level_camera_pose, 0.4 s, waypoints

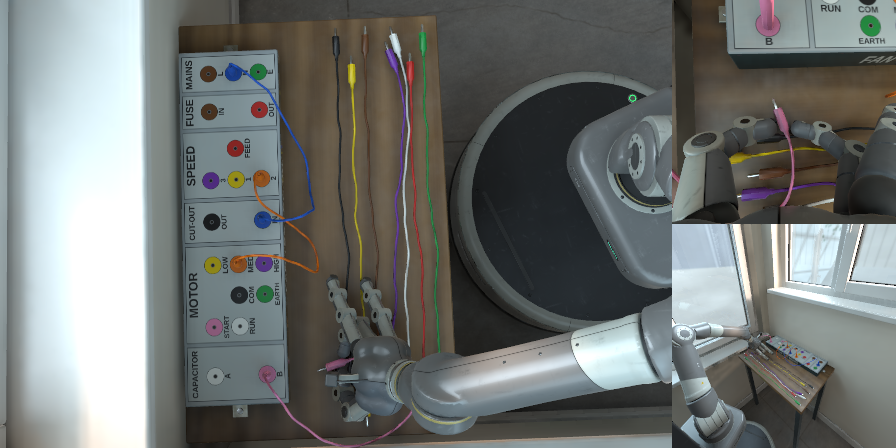R -11 1361 -61, -50 86 10, 8 -7 99, 17, tips 0 -22 158, 30 125 157, 0 19 160, -30 125 157. Base. Camera 1373, -1 99 12, 100 1 0
R497840235450586510508493599017t500500500i500500500m500500500r500500500 B500500500

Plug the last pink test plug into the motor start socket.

R497841235450586510508493599012t500505500i500501500m500496500
